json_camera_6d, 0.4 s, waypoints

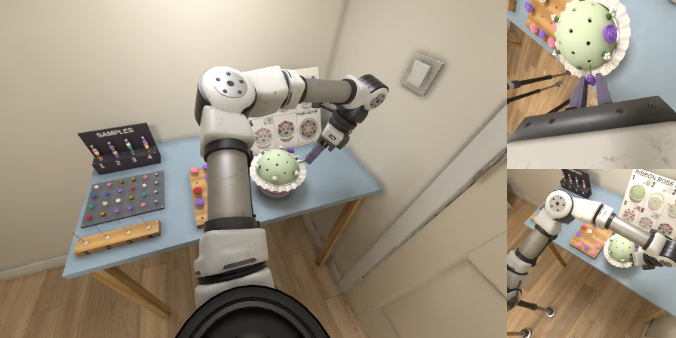R 171 -34 643, -45 66 60, 41 -44 80, 17. Base. Camera 1380, 0 -69 -72
{"arm": {"position": [0.171, -0.034, 0.643], "rotation": [-0.790, -0.609, 0.071, 0.413, -0.443, 0.796], "gripper": 0.017}, "base": [0.000, 0.000, 0.000]}

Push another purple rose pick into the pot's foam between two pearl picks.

{"arm": {"position": [0.168, -0.033, 0.645], "rotation": [-0.791, -0.608, 0.072, 0.413, -0.444, 0.796], "gripper": 0.015}, "base": [0.000, 0.000, 0.000]}
